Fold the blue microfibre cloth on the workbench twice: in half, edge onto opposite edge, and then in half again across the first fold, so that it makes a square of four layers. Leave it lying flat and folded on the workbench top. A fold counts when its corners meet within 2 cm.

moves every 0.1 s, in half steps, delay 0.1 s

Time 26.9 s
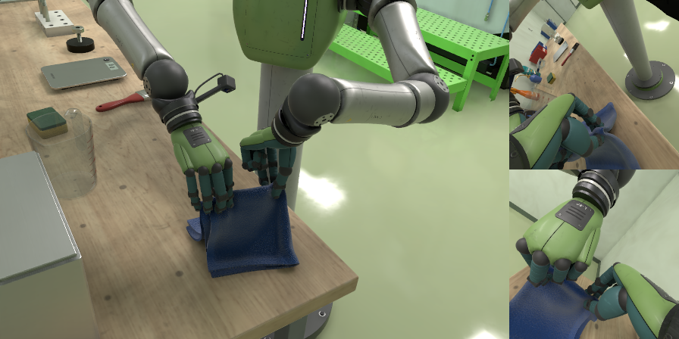C535 R492616402521596480548472417003t518532625i526549625m505551627r487547622l472549610e424558501 L511617417497599485550488414005t514475624i525456624m507454625r490458556l478458551e583590454

R530456450479500489500 L525456455491500493500e498452488
R527464453483500489500 L522464459491500495500e502450488
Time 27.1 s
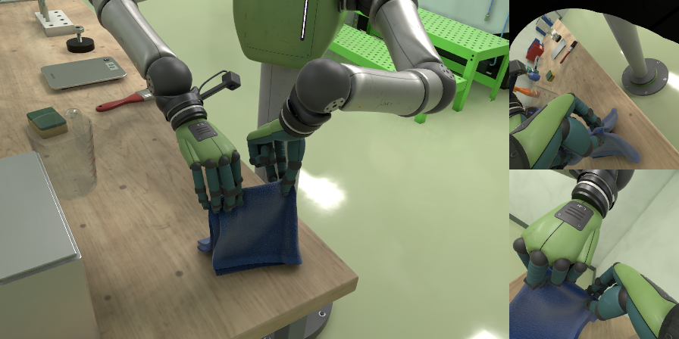C535 R496610396526593472547463420003t518532625i526549625m505551627r487547622l472549610e427559499 L514612412500598481550483415005t514475624i524456623m507455625r490458556l478458551e583584452

R524472461485500492500 L521472465493500495500e503460492
R518480470489500494500 L518478472492500497500e501474496
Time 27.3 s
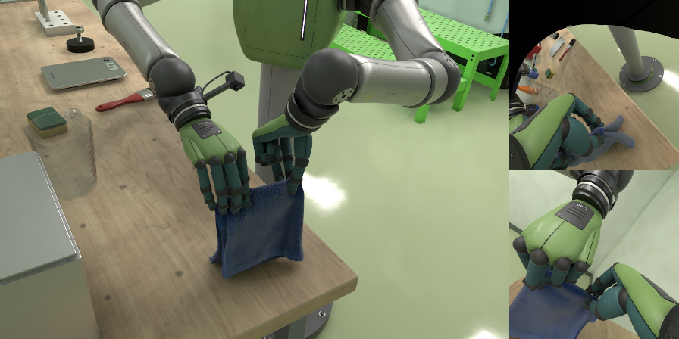C535 R499606391529590467545457422003t518532625i526549625m505551627r487547622l472549610e430562498 L517608408502597478549480415005t514475624i524456623m507455625r490458556l478458551e583578451

R508490485494500497500 L508490485
hold
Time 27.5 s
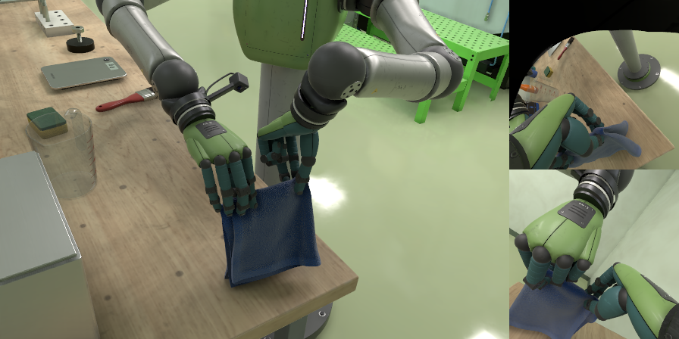C535 R501604388530588464545454424003t518532625i526549625m505551627r487547622l472549610e433564496 L519606405503597475549477416005t514475624i524456623m507455625r490458556l478458551e583575450

Li496507497
R500500500498500500500
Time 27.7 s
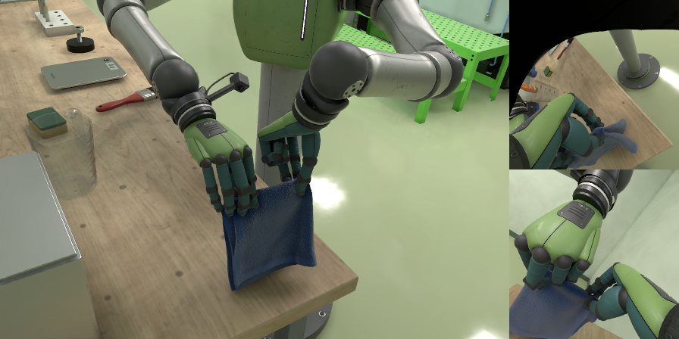C535 R501604388531588464545453424003t518532625i526549625m505551627r487547622l472549610e433564496 L519606405503597475549477416005t514475624i524456623m507455625r490458556l478458551e583575450

hold
Lt503475493
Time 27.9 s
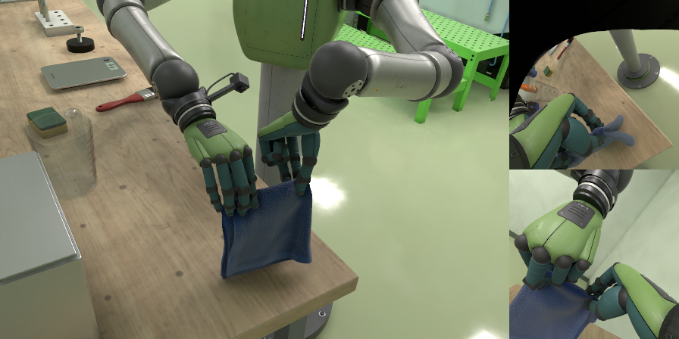C535 R501604388531588463545453424003t518532625i526549625m505551627r487547622l472549610e433564496 L519606405503597475549477416005t514475624i524456623m507455625r490458556l478458551e583575450

hold
hold
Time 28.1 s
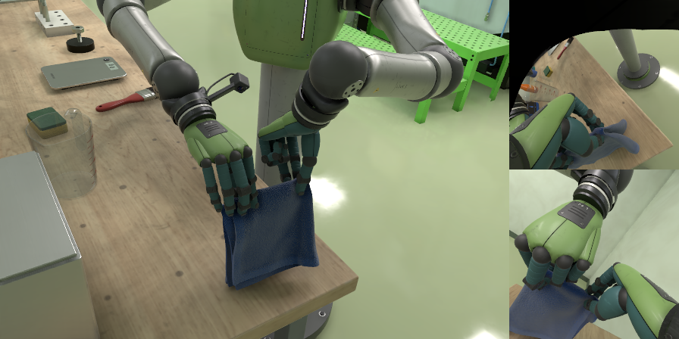C535 R501604388531588463545453424003t518532625i526549625m505551627r487547622l472549610e433564496 L519606405503597475549477416005t514475624i524456623m507455625r490458556l478458551e583575450

R490508515496500497500 L491508517498500498500t503474492
R482514530493500495500 L483514530496500497500
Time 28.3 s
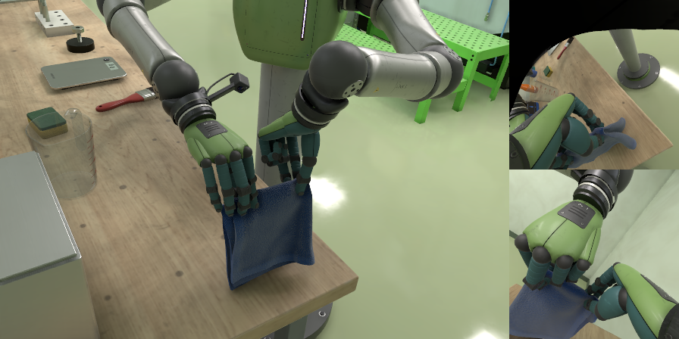C535 R501604388531588463544452424003t518532625i526549625m505551627r487547622l472549610e433564496 L519606405503597475549477416005t514475624i524456624m507455625r490458556l478458551e583575450

R479512533493500495500e461476521 L479516533496500497500
R486510528494500497500e476460515 L482512528
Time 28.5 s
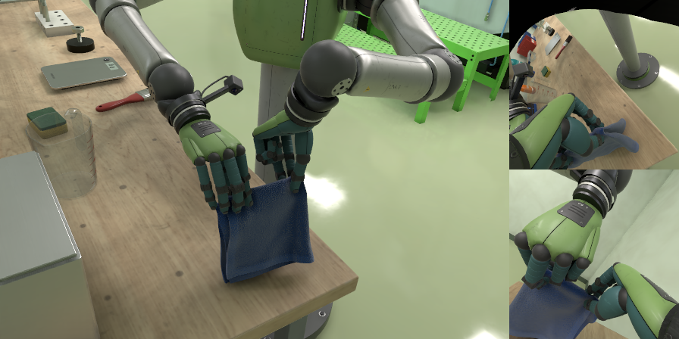C535 R498606392533586460543449426003t518532625i526549625m505551627r487547622l472549610e428563498 L516608409504596473549475416005t514475624i524456624m507455625r490458556l478458551e584577450

R487514531496498497500e478470513 L484512528498500500500
R491516533497498495500e462544525 L484512528
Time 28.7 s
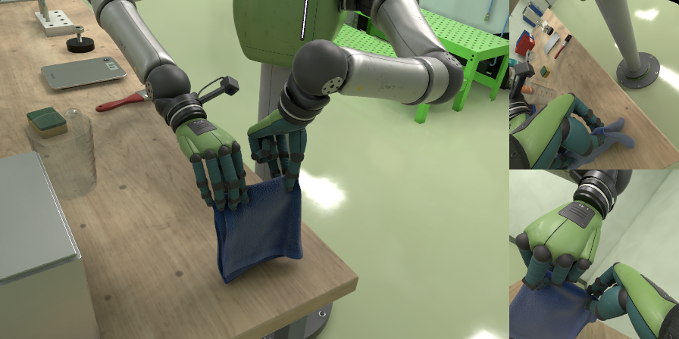C535 R497607395533585459543447427003t518532625i526549625m505551627r487547622l472549610e426559500 L515610412504596473549474417005t514475624i524456623m507455625r490458556l478458551e585578451

R478520539e443600542 L478518537498500498500
R460528553498502500500 L468526552
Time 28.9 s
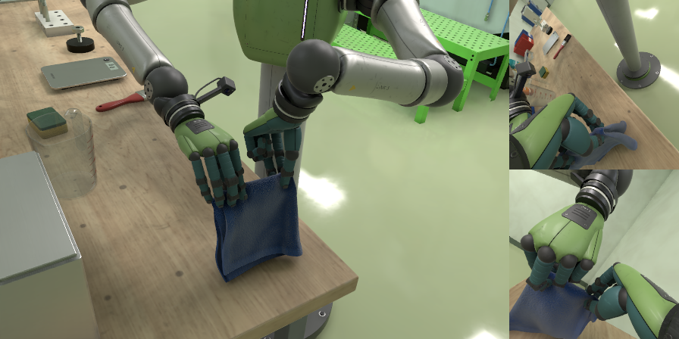C535 R496609399535584458543446428003t517532625i526550625m505551627r487547622l472549610e422562502 L513611415505596472549473417005t514475624i524456623m507455625r490458556l478458551e585580451

R459532561 L462534563
R465540562 L465542562
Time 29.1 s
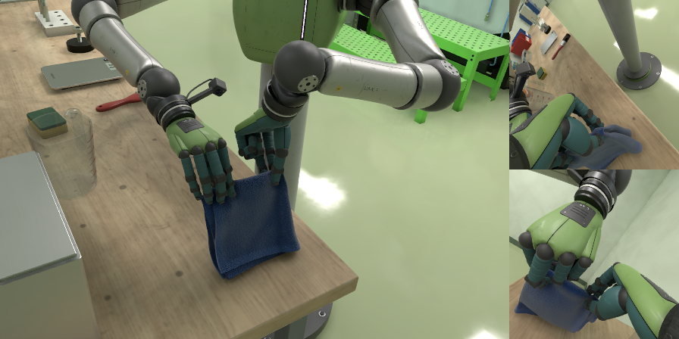C535 R491612405534584457542445428003t517532625i526550625m505551627r487547622l472549610e415573508 L509614422505596472548473417004t514475624i524456623m507455625r490458556l478458551e585582452

R467550562 L465550560
R467552558502500500500 L465552558
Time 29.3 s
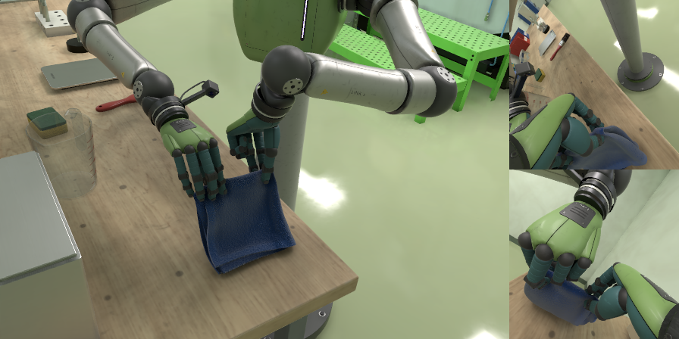C535 R487617411534583457542445428003t517532625i526550625m505551627r487547622l472549610e410578514 L505619428505596472548473417004t514475624i524456623m507455625r490458556l478458551e585586452

R470554554506500503500 L468554554504500503500
R470556550513500508500 L470554552505500505500
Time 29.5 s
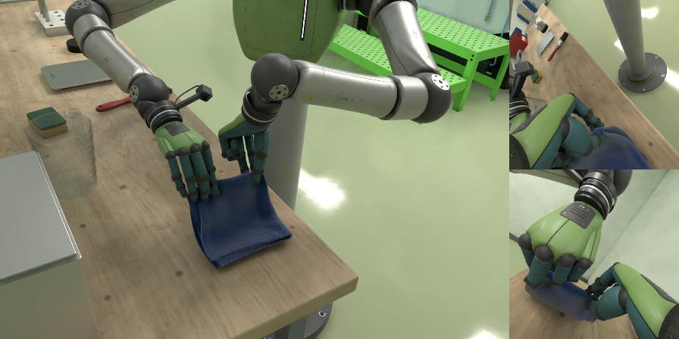C535 R483622418534584458542446427003t517532625i526549625m505551627r487547622l472549610e406584520 L501625435505596472548473417004t514475624i524456624m507455625r490458556l478458551e584590454

R473552549521500511500 L470550550507500505500e494530511
R475544545526498514500 L473544549511500506500
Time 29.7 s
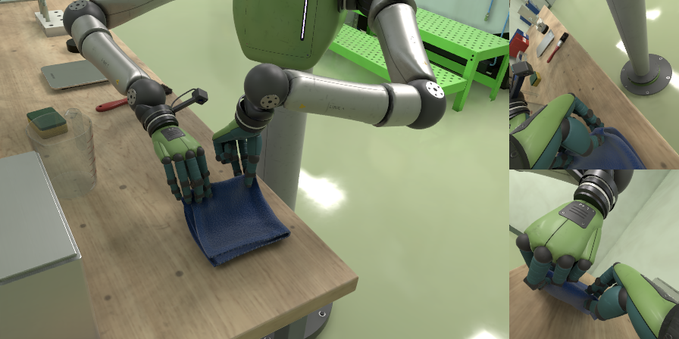C535 R480629423531588463544452424003t517532625i526549625m505551627r487547622l472549610e403585524 L498631441503597474549476416004t514475624i524456624m507455625r490458556l478458551e583594455

R478534537526498516500 L476532539511500508500
R482526530522500513500m500491495 L481526532511500508500
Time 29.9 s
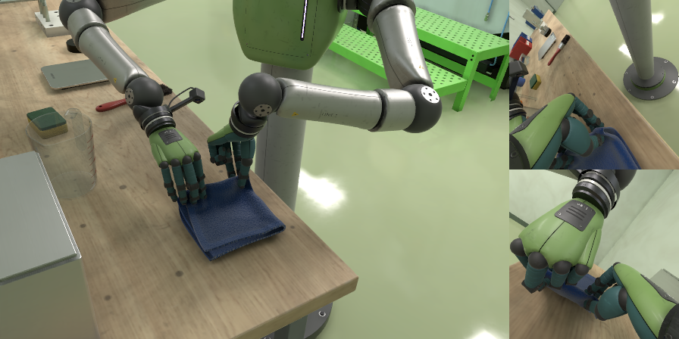C535 R478633428527591470546460421003t517532625i526549625m505551627r487547622l472549610e401581525 L495634445502597477549479415005t514475624i525456624m507454625r490458556l478458551e582597456

R486520524519500511500 L484518526509500505500
R491512517515500508500 L489510517506500503500
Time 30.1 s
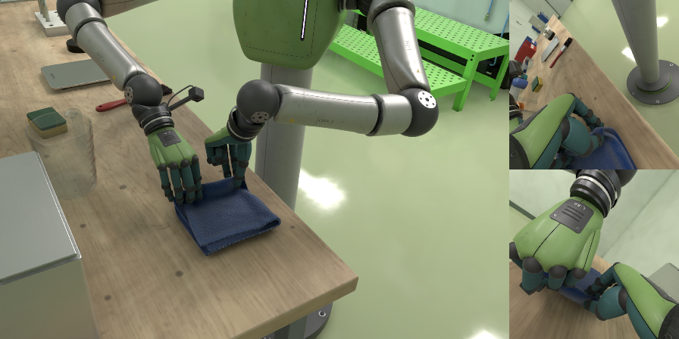C535 R475636432522595479548471417003t517531625i526549625m505551626r487547622l472549610e400578525 L493638449499598482550485415005t514475624i525456624m507454625r490458556l478458551e582600458

R495506509511500506500e501480492 L495508509504500503500
Rt501529489 L497504504
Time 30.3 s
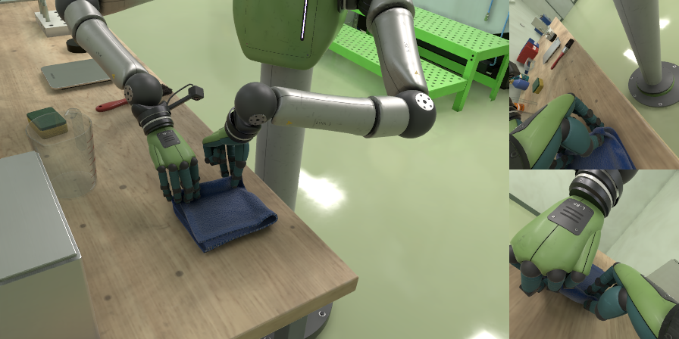C535 R474637434519597484549477416003t517531626i526549625m504550626r487547622l472549610e400576525 L492639451498599484550487414005t514475624i525456624m507454625r490458556l478458551e581601458

hold
R502500500
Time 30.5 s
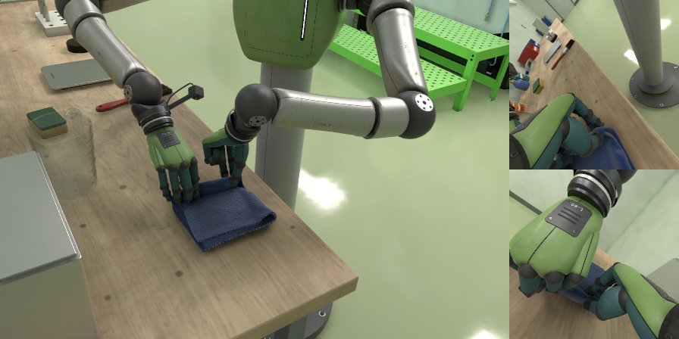C535 R474638434518597485549478416003t517531626i526549625m504550626r487547622l472549610e400575524 L491639451497599484550488414005t514475624i525456624m507454625r490458556l478458551e581602458

hold
R500500500
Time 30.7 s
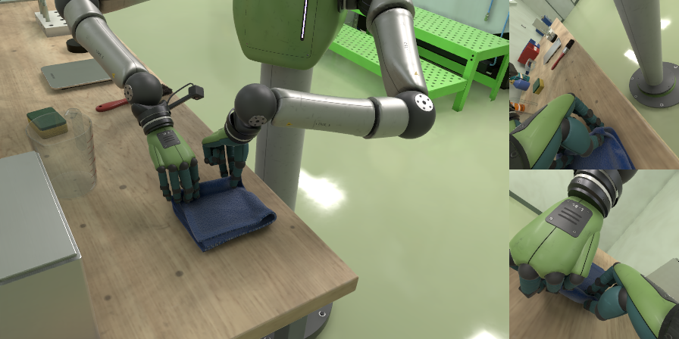C535 R474638434518597485549478416003t517531626i526549625m504550626r487547622l472549610e400575524 L491639451497599484550488414005t514475624i525456624m507454625r490458556l478458551e581602458

hold
Rt501528490i493488495m500492496r500501500 Lt503476493i496506497m497509495
R500500502t499516495i495497499m499503499r499509501l498508501 L500500502t502486496i499496501m499498498r500501502l500501501
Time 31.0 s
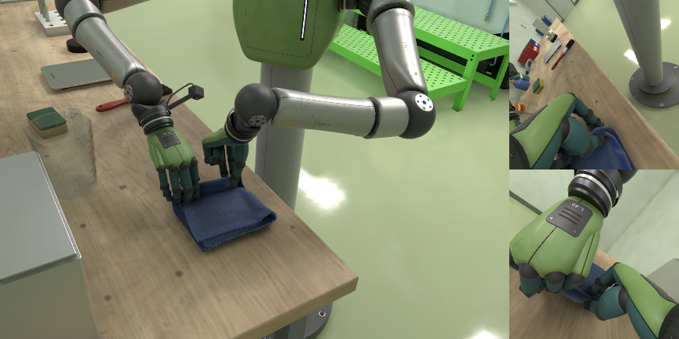C535 R474638434518597485549478416003t517531625i526549625m504550626r487547622l472549610e400575524 L491639451497599484550488414005t514475624i525456624m507454625r490458556l478458551e581602458

R497500504t499494499i498516502m499519501r498526502l497522502 L499500504t501503499i501478503m500478501r500502506l501502505
R497500504t500481499i501528501m500529500r499535501l500530500 L497500506t501514500i501468502m500471501r500503507l500501505
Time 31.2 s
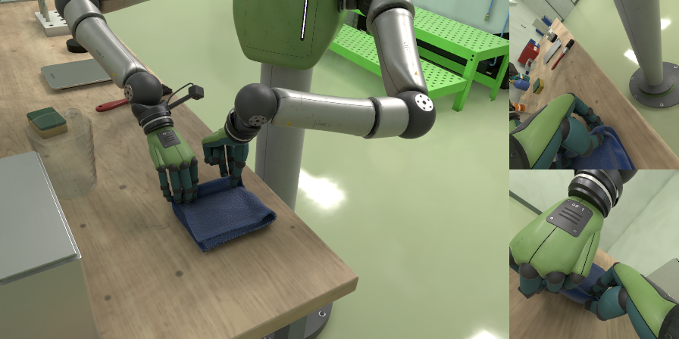C535 R474638434518597485549478416006t515532625i521552626m503554626r487552623l471554610e400575524 L491639451497599484550488414007t514473624i524451625m508451625r490458557l478459552e581602458

R497500504t500478499i500530498m501523499r500524499l501523499 Lt500518501i499469500m499474500r500501507l500501504
R497500504i499520497m501514498r502510498 L497500504i498481498m498482499
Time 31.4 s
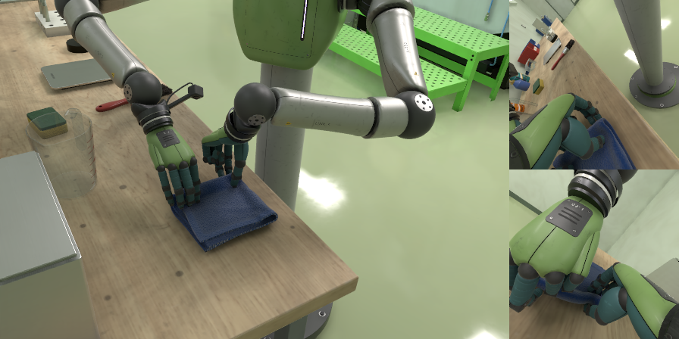C535 R473638435518597485549478416035t515521625i521569628m503573627r486576624l470575611e400575525 L491639452497599484550488414036t515481624i525430627m508430626r490460562l478460556e581602458

R497498504t500494500i500509498r501503498l502507499 L497496504t500505500i499493499m499491499r500500502l500500502
R497484504i500502500m500503500r501502499 L497484504t500501500r500500501
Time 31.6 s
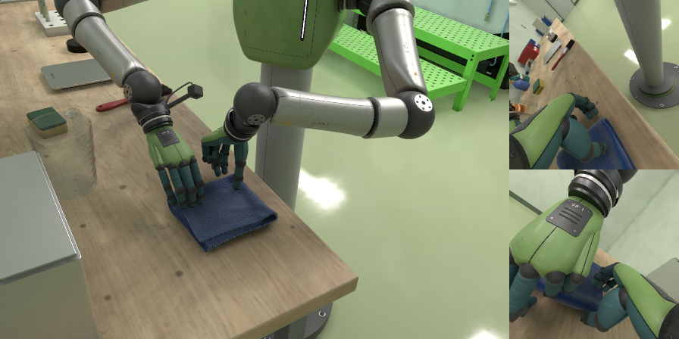C535 R473638435518597485549478416055t515511624i521582625m504581625r487581622l471581610e400575525 L491639452497599484550488414055t515489624i524418625m506420625r490460565l478460557e581602458

R498466502t500501500 L500468502t500499500l500500502
R498448502 L500450500
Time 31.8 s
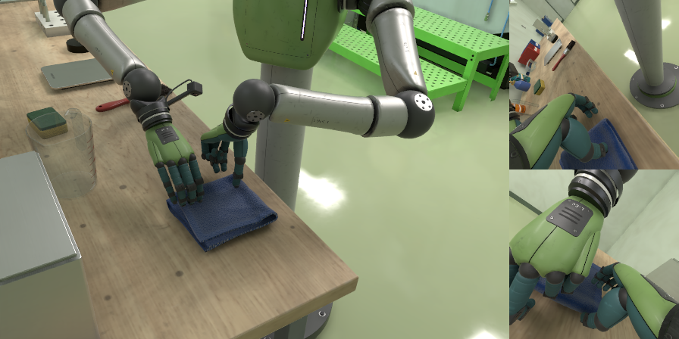C535 R473635435518597485549478416057t515510624i521583625m504582625r487582622l472584610e399574526 L491637453497599484550488414057t515490624i524417626m506418625r490460566l478460558e581601458

R499436504502502502500 L503434492502496500500
R497422506503506505500e493452503 L509420483504488501500l501501501
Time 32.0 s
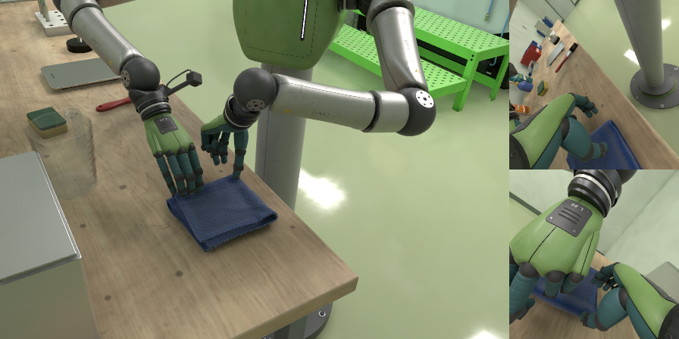C535 R473629435518597485549478416056t515511624i521583626m504582625r488583621l473585610e398571526 L491631452497599484550488414056t515489624i524418626m506417625r490460566l478460559e580599457

R497416508507508505500e496444501 L516418472506482499500
R494420511509508507500e498448502 L524420461506482499500
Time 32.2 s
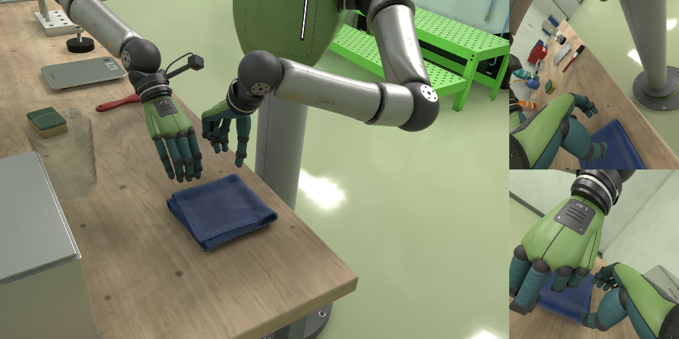C535 R472620436516598486547480414056t515511624i521583626m504582625r488583621l473585610e397567527 L492622450498599486555489417056t515489624i524418626m507417625r490460566l478461559e581596456

R494428513507508507500e497454504 L530426448508482501500
R491440517507510507500 L536440436508482501500
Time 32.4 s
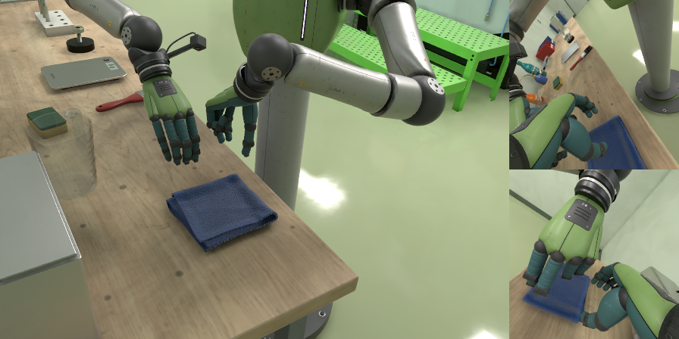C535 R471612438513599489545484412056t515511624i521583626m504582625r488583621l473585610e397561527 L495613445499599488561491421056t515489624i524418626m507417625r490460566l479461560e582591454

R489450517507510507500 L541452429506482501500
R489462519507508507500 L544462423506482501500
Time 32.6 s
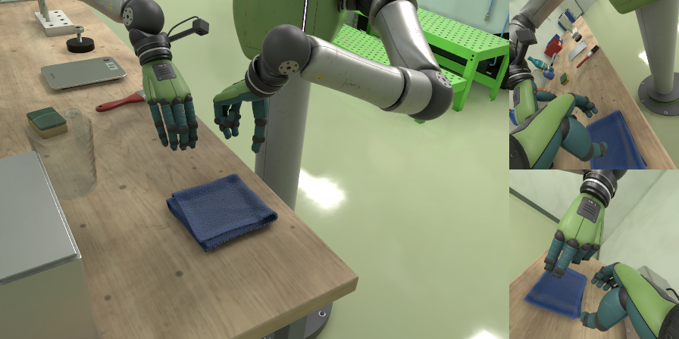C535 R470605440510599491541488410056t515511624i521583626m504582625r488583621l473585610e397556528 L499607438499600492566494425056t515489624i524418626m507417625r490460566l479461560e584588453

R489472521507508505500 L548474420506482499500
R489482521507508505500 L546482420504482499500
